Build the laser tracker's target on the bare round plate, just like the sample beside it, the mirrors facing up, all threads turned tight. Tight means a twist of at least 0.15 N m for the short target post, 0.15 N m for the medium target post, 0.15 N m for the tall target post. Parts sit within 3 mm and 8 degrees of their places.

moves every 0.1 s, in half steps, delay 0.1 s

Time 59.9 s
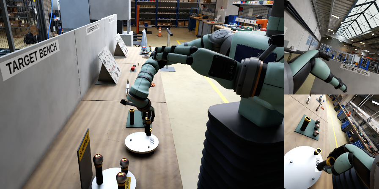C523 R509631473501600500553500585019t513522604i520553605m506553605e522564516 L518525356454523586585538536081t513510603i518411604m503411605e619565318

R506532483498482501500
R505518497
hold
hold
hold
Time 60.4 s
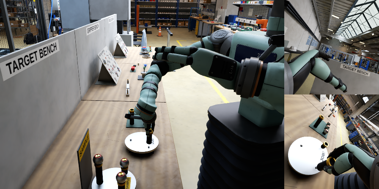C523 R511639467501600500536499593019t513522604i520553605m506553606e523571509 L518525356454523586585538536081t513510603i518411604m503411605e619565318

R500512504502500499500
R498524505503500496500
R500522504
R502516504
R502512504
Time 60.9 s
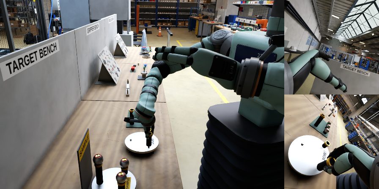C523 R510643467503600501536498593019t513522604i520553605m506553606e524574507 L518525355454523586585538536081t513510603i518411604m503411605e619565318

R501510502
R501506502
hold
hold
hold
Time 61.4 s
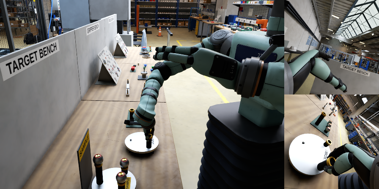C523 R510646467502600501536498593018t512522604i520553605m506553605e526576507 L518525356454523586585538536081t513510603i518411604m503411605e619565318

R502500503500526500500t502514496i499494498m499490495
R502500503500554500500t502515496m499489495
R502500503500582500500
R501498502498606501500
R501500502498616501500
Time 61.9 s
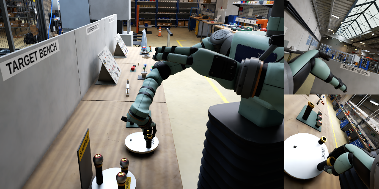C523 R510646467503600501568498573018t513522604i520552605m505553605e525575507 L518525356454523586585538536081t513510603i518411604m503411605e619565318

R501500502500618500500
R501498502499618498500
R501498502497618499500
R501500502498618501500
R501500502500618500500
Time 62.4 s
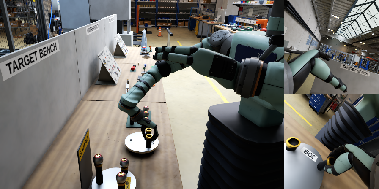C523 R511646467501600498596498472018t513523604i520553605m505553605e529576524 L518525356454523586585538536081t513510603i518411604m503411605e619565318

R499498503499618498500
R499500503498618501500
R499500503498616501500
R499500503498610501500e543498554
R501500502498608501500e562536537
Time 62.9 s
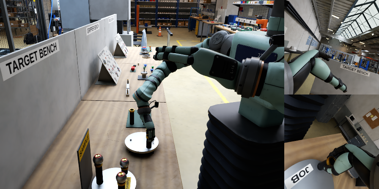C523 R511646467499600500517500401018t514523604i520553605m505553605e541577547 L518525356454522586585538536081t513510603i518411604m503411605e619565318

R503500501496608502500
R500500500496612502500e596602488
R498498501498618501500
R499498503499622503500
R499498503500620504500t499516495
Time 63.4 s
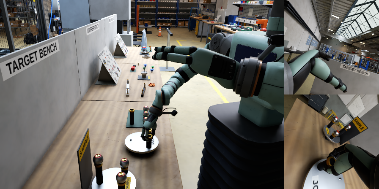C523 R510646467499600500430500428018t514522604i520552605m505552605e562596547 L518525356454523586585538536081t513510603i518411604m503411605e619565318

R499498503502620504500
R499498503503620501500e562564344
R500498504503620501500e528532352
R498498505504618503500t500515496m500492497e517512349
R500498504503600501500t500507499i499498500m500496499e509498367
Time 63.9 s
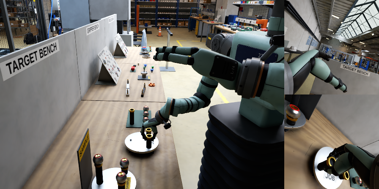C523 R510646467500600501406500533018t512522604i520552605m505552605e581617511 L518525355454522586585538536081t513510603i518411604m503411605e619565318

R504498503503574501500t501501500i500501500m500501500e495490412
R504496503503528501500t501499500i500502500m500501500e480494488
R502498503501476502500t501498500i500502500m500501500
R500498504499432503500t501498500i500502500m500501500e469500613
R501496502498400501500t500497500i500504500m500504500
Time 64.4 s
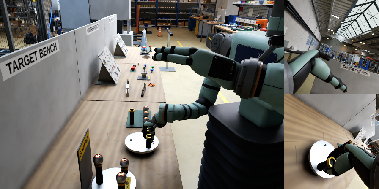C523 R510646467500600503437498578022t512519604i520553605m505554605e579616498 L518525355454523586585537536081t513510603i518411604m503411605e619565318

R501498502499386498500t500496500i500506501m500507500
R501498502498382497500i500506501
R503498501498380496500t500499500
R503496501498382496500t500501500
R503496501496382497500i500501500e425378587
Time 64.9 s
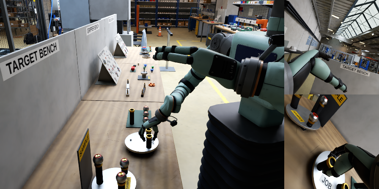C523 R510646467498600503401498485033t513515604i520560606m505561605e562602539 L518525356454523586585538536081t513510603i518411604m503411605e619565318

R504494500495380496500
R504492503496394497500
R499492503496412497500
R501494502498422496500
R497494504499426498500e443434467
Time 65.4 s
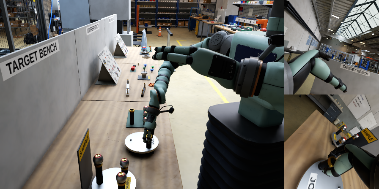C523 R511647467498600501462500408032t513517604i520561606m505561605e542571551 L518525356454523586585538536081t513510603i518411604m503411605e619565318

R495494503499428498500e474486473
R499492498497426499500
R503494498497416499500
R503496498499400498500
R504496498501388497500
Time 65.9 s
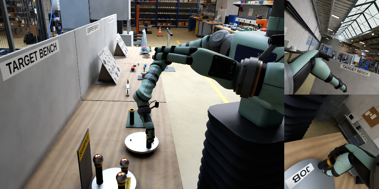C523 R510646467499600499533500406032t513517604i520561606m505561605e534567543 L518525356454523586585538536081t513510603i518411604m503411605e619565318

R501496497502384499500
R499496498501382502500
R500496500501382502500e467494404
R501496502503382501500
R502496503504382503500
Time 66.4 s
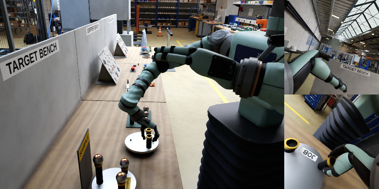C523 R511646467501600498599499486032t513517604i520561606m505561605e525570520 L518525356454523586585537536081t513510603i518411604m503411605e619565318

R501496502502384503500
R501496502502382503500
R499498503502394503500t500505500i500494500m500495500
R498498501502418503500
R500498500502446503500t500505500i500494500m500495500
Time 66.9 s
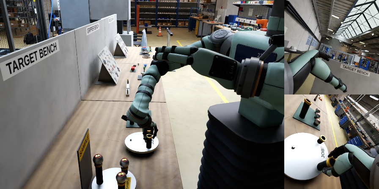C523 R511646467501600499558500582031t513517604i520560606m505561605e523570507 L518525356454523586585538536081t513510603i518411604m503411605e619565318

R501498502501476502500t500499500i500493500m500495500
R501498502500494500500t500499500i500494500m500495500
Ri500493500m500495500
R501496502t500503500i499497499m500499500
R501496502501512502500t501509498i499495498m500497498
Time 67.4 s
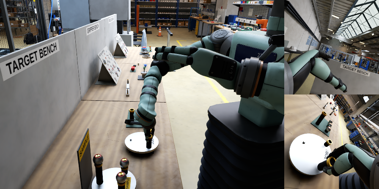C523 R510646467501600500536500593021t513519605i521552606m505554606e523570506 L518525356454523586585538536081t513510603i518411604m503411605e619565318

R502498499501536502500t501515496i498493497m500495497
R503498501500564500500t502517495i498491496m500493496
R503496501498592501500i498491497
R503496501498610501500t502516496i498490497m500491497
R503496501500616500500
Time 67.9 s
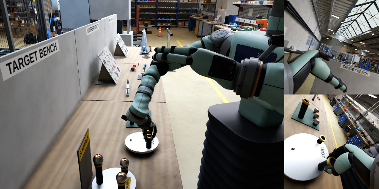C523 R510646467500600500567500574018t513522604i520552606m505554605e523570507 L518525356454523586585537536081t513510603i518411604m503411605e619565318

R503496501500616500500t501515496
R503498501498616501500e514500575
R502498499498616501500
R500498500498616501500
R500498500498616501500
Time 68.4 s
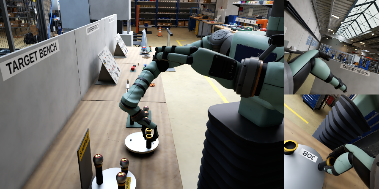C523 R511646467500600501592501462018t513522604i520551606m505553605e526570525 L518525356454523586585538536081t513510603i518411604m503411605e619565318

R498498501498616501500e537486583
R498498501498608501500
R498498501498592501500
R497498504498578501500
R499498503498574501500e514490525
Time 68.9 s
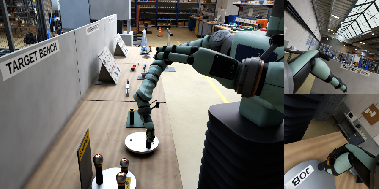C523 R511646467501600501514501401018t513522604i521551606m505553605e534566544 L518525356454523586585538536081t513510603i518411604m503411605e619565318

R501498502500574500500
R501498502501576502500
R501498502499584503500
R499498503499600503500
R499498503501614502500
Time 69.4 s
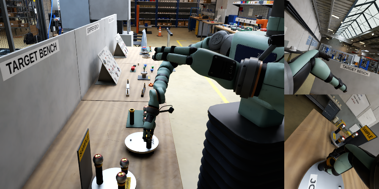C523 R511646466501600501451501413018t513522604i520551606m505553605e544575551 L518525356454523586585538536081t513510603i518411604m503411605e619565318

R497498504501618502500
R497498504502618504500
R499498503504618503500
R500498504503618501500t501518495i499492497m499494497
R500496504503616501500
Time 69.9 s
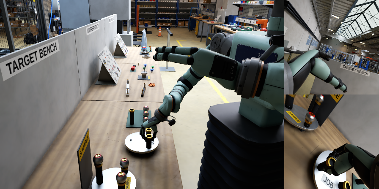C523 R510646467501600499400501503018t513520605i520550606m505552605e564606532 L518525355454523586585538536081t513510603i518411604m503411605e619565318

R504496503503608501500t501512498i499496499m500497499e560542336
R505498502504584500500t501502500i499500500m501500500
R504498503504546500500t501499500i499501500m501501500
R503498501502494499500t501498500i500502500m500501500
R502496499500446500500t501498500i500502500m500502500
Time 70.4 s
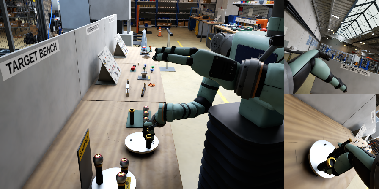C523 R510646467500600500444500583020t512520605i520551606m505553605e578616497 L518525355454522586585537536081t513510603i518411604m503411605e619565318

R502496499498410501500t500498500i500503500m500503500e450478640
R503498501498388501500t500495500i500509500m500508500
R503498501499382498500t500497500i500509500
R504500500500382496500t501500500e421398638
R504498500500380496500t500502500
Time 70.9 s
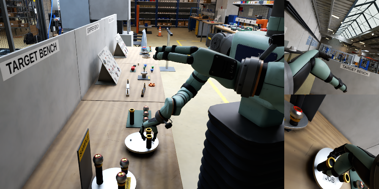C523 R510646467499600501404499527030t512515605i520557606m506558605e564606531 L518525356454523586585538536081t513510603i518411604m503411605e619565318

R504496500498380496500
R506496499498380496500
R505494502496388497500
R502494504495408496500
R501494502496424497500
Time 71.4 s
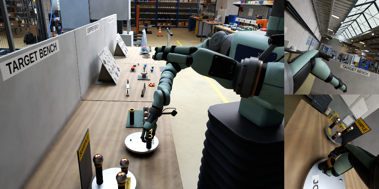C523 R511647466499600502442501419033t512517605i520562606m505562605e545577551 L518525356454523586585538536081t513510603i518411604m503411605e619565318

R500494500499428498500
R496496502499432498500e453450464
R496494502499434498500
R502494499499432498500
R504494500499422498500
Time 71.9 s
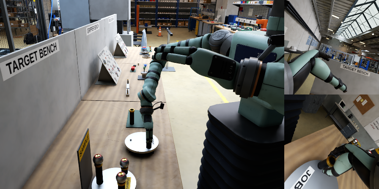C523 R510647467500600501506501400033t512517605i520562606m505562605e532562544 L518525356454523586585537536081t513510603i518411604m503411605e619565318

R504496500499402498500
R502496499499386498500
R500496500500384500500
R502498499501384502500
R503498501503382501500e470498405
